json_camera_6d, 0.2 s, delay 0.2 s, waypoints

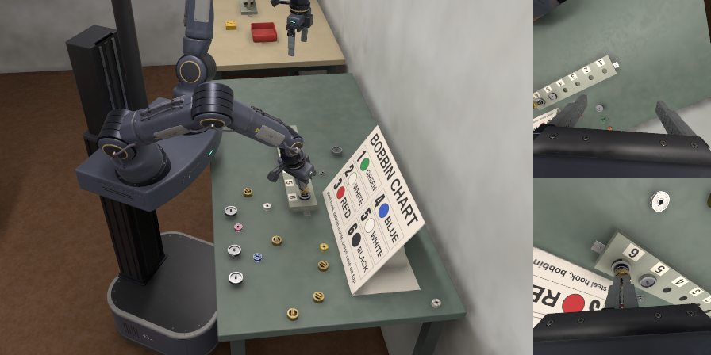R 113 23 1632, 23 56 79, -72 -45 53, 3. L 109 -462 1802, -1 76 65, 41 -59 70, 110. Base. Camera 1155, 0 -76 -65
{"right": {"position": [0.113, 0.023, 1.632], "rotation": [-0.651, 0.696, -0.302, -0.722, -0.446, 0.529], "gripper": 0.003}, "left": {"position": [0.109, -0.462, 1.802], "rotation": [-0.913, -0.267, 0.308, 0.407, -0.589, 0.698], "gripper": 0.110}, "base": [0.000, 0.000, 0.000]}

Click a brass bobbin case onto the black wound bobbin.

{"right": {"position": [0.115, 0.034, 1.644], "rotation": [-0.651, 0.697, -0.301, -0.722, -0.446, 0.529], "gripper": 0.000}, "left": {"position": [0.109, -0.462, 1.801], "rotation": [-0.913, -0.266, 0.308, 0.407, -0.590, 0.698], "gripper": 0.110}, "base": [0.000, 0.000, -0.001]}
